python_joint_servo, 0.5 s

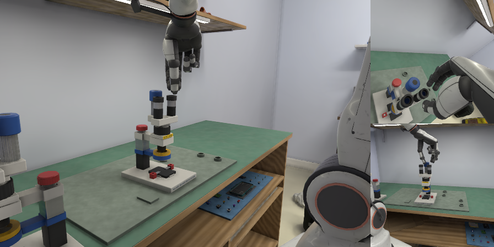R joints -16 -14 103 -54 75 34, 551 36 307, 7 -4 -100, 85 -53 9, 39, tips 21 37 177, 34 96 178, 9 97 178, -14 58 93, -30 56 84. Torso joints 328. Base. Camera -117 462 359, 80 -56 -21, -57 -82 1
arm.servo_j([-0.275, -0.248, 1.805, -0.948, 1.314, 0.599])
arm.gripper.move(0.039)
arm.move_thumb(0.021, 0.037, 0.177)
arm.move_index(0.034, 0.096, 0.178)
arm.move_middle(0.009, 0.097, 0.178)
arm.move_ring(-0.014, 0.058, 0.093)
arm.move_little(-0.030, 0.056, 0.084)
torso.move(0.328)
base.move(0.000, 0.000, 0.000)

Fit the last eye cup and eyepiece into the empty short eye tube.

arm.servo_j([-0.260, -0.464, 1.924, -0.951, 1.407, 0.494])
arm.gripper.move(0.060)
arm.move_thumb(0.021, 0.026, 0.177)
arm.move_index(0.034, 0.107, 0.178)
arm.move_middle(0.009, 0.107, 0.178)
arm.move_little(-0.030, 0.055, 0.084)
